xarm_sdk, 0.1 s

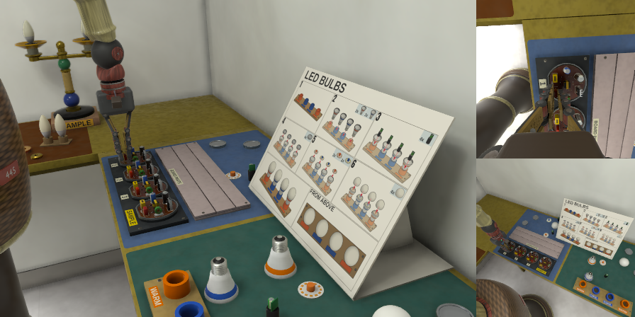R 256 421 831, 0 0 -100, 89 45 0, 7. Base. Camera 735 -705 1286, -13 91 -39, 99 11 -6
arm.set_servo_cartesian([255.9, 420.6, 831.5, 179.9, -0.1, 116.9])
arm.set_gripper_position(44)
base.move(0.0, 0.0, 0.0)

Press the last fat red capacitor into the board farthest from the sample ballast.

arm.set_servo_cartesian([254.8, 420.5, 826.7, 179.9, -0.1, 116.7])
arm.set_gripper_position(1)
base.move(0.2, 0.0, 0.0)
